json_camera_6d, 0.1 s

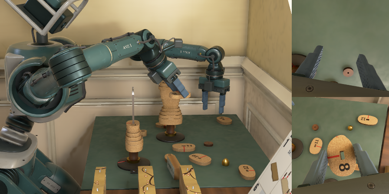R 104 -18 1466, 56 67 48, 44 25 -86, 46. L 258 43 1822, 0 96 27, 77 17 -62, 61. Base. Camera 644, 0 -96 -27
{"right": {"position": [0.104, -0.018, 1.466], "rotation": [0.700, -0.696, 0.160, 0.442, 0.247, -0.862], "gripper": 0.046}, "left": {"position": [0.258, 0.043, 1.822], "rotation": [0.639, -0.210, 0.740, 0.769, 0.174, -0.615], "gripper": 0.061}, "base": [0.000, 0.000, 0.000]}

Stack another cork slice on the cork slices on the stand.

{"right": {"position": [0.080, -0.037, 1.473], "rotation": [0.562, -0.751, 0.347, 0.691, 0.195, -0.696], "gripper": 0.042}, "left": {"position": [0.258, 0.043, 1.822], "rotation": [0.639, -0.210, 0.740, 0.769, 0.174, -0.615], "gripper": 0.061}, "base": [0.000, 0.000, 0.000]}
